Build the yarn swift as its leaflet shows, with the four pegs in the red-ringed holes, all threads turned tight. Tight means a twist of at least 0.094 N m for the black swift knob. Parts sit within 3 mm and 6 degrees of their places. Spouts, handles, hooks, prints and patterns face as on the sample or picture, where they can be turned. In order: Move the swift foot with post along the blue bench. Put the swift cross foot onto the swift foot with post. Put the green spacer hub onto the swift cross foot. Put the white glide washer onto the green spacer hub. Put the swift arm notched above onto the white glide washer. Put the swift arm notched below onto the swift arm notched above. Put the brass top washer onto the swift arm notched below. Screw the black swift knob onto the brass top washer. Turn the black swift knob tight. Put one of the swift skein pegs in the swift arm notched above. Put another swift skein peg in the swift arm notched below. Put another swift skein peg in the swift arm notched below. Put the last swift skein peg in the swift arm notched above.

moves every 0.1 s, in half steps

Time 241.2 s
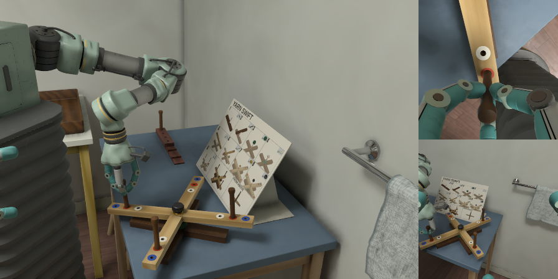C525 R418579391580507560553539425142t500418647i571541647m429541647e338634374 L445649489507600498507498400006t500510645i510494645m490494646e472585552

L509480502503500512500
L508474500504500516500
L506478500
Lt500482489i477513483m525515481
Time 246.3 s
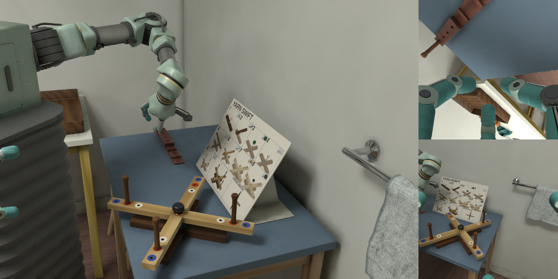C525 R418579392580507560553539425142t500418647i571541647m429541647e338634374 L460628563468576557509562422033t500524647i521488646m479488646e453556590

L497502637490488519500e400540585
L495504637489488515500e397554575
L493504636486488510500e395552568
Re498496500 L491504636483488504500e399530556
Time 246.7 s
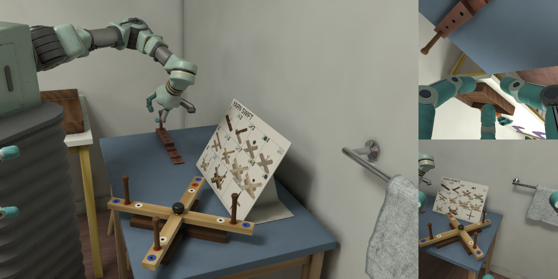C525 R418579392580507560553539425142t500418647i571541647m429541647e338634374 L459629585457576549510557419033t500524647i521488646m479488646e435564603

Re506502500 L490502639479490497500e401510550
L490500639477492489500e405498542
L490500632475492482500e405490539
L490502624474492478500e411488531
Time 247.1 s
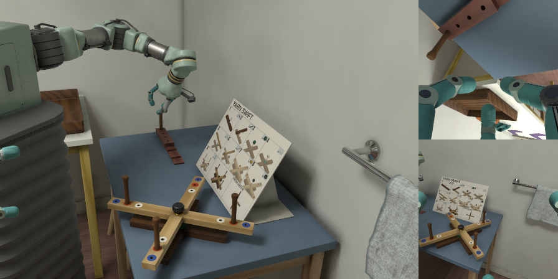C525 R418579392580507560553539425142t500418647i571541647m429541647e338634375 L458630607457583535517545412033t500524647i521488646m479488646e419565611

L489506618472494472500e416488525
L489508612474494469500
L489508604475494465500
L490510598474496463500
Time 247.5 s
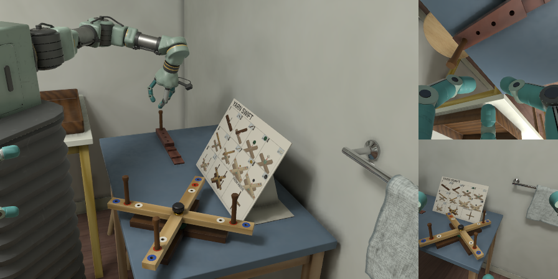C525 R418579392580507560553539425142t500418647i571541647m429541647e339634374 L456632626470593519526527407033t500524647i521488646m479488646e405564614

L490514589476496461500
L488518583476496461500e441550503
L489526573479496464500
L490534560482498469500
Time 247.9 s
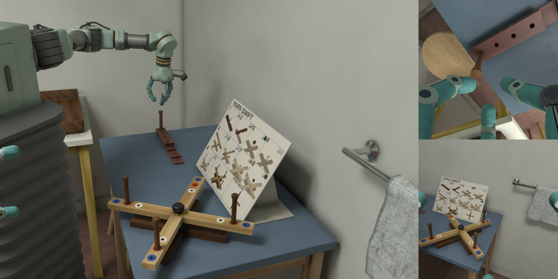C525 R418579392580507560553539425142t500418647i571541647m429541647e339634374 L455635640491599505533507406033t500524647i521488646m479488646e394571615

L493536537488500478500
L496534517
L499520504
L498510500
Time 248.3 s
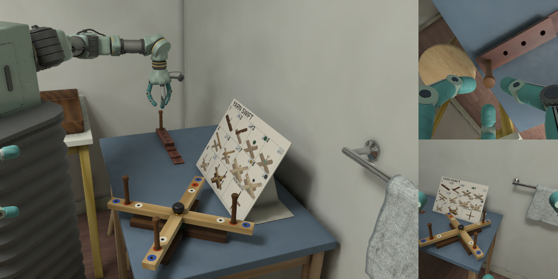C525 R418579392580507560553539425142t500418647i571541647m429541647e339634374 L455641644500600499533499406033t500524647i521488646m479488646e392576615

hold
hold
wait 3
L498496499
L495494497
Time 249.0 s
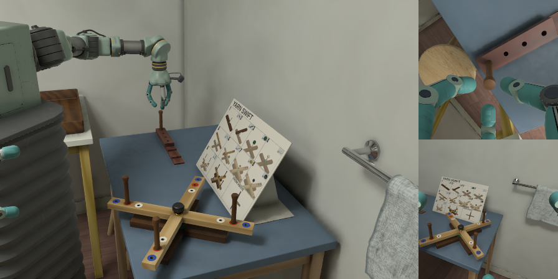C525 R418579392580507560553539425142t500418647i571541647m429541647e339634374 L455642644500600500533500406033t500524647i521488646m479488646e392576614

hold
hold
hold
hold
L498514500
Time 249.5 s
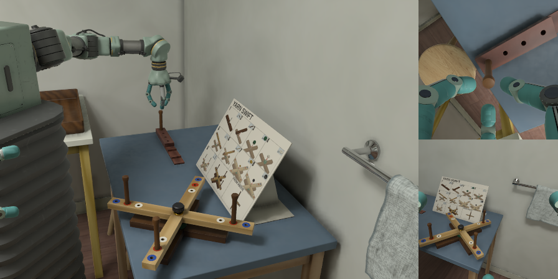C525 R418579392580507560553539425142t500418647i571541647m429541647e339634374 L455642644500600500533500406033t500524647i521488646m479488646e392576615

L498534500502498500500
L498554500e506536492
L498564499
L498558499
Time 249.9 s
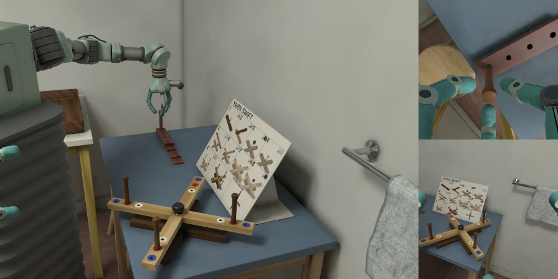C525 R418579392580507560553539425142t500418647i571541647m429541647e339634374 L455651644500600500534500406033t500524647i521488646m479488646e393581614

L498544499
L498524499
hold
hold
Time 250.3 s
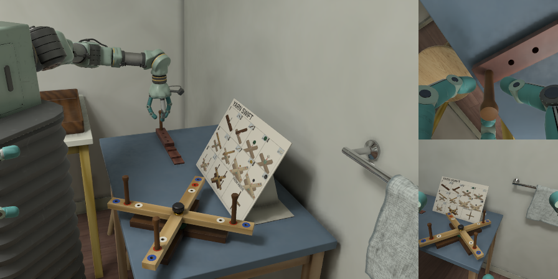C525 R418579392580507560553539425142t500418647i571541647m429541647e339634374 L455656644500600500534500406033t500524647i521488646m479488646e393584613

Lt500496500i497502500m503502500
Lt500495500i496502500m504502500
Lt500495500i496502500m504502500
Lt500495500i496502500m504502500
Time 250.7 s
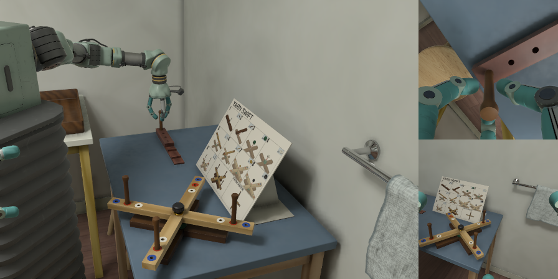C525 R418579392580507560553539425142t500418647i571541647m429541647e339634375 L455656644500600500534500406024t500519647i518490646m483490646e393584613

Lt500495500i496502500m504502500
Lt500495500i496503500m504502500
Lt500495500i496503500m504502500
Lt500495500i496503500m504503500
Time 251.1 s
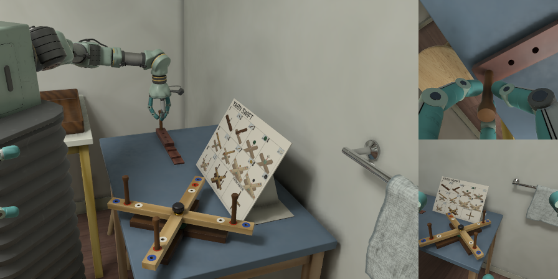C525 R418579392580507560553539425142t500418647i571541647m429541647e339634375 L455656644500600500534500406013t500513647i513493647m487492647e393584613

Lt500495500i496502500m504503500
Lt500500499i496502500m500501500
Lt500491495i488507493m512507493
Lt500481488i477513483m523514483
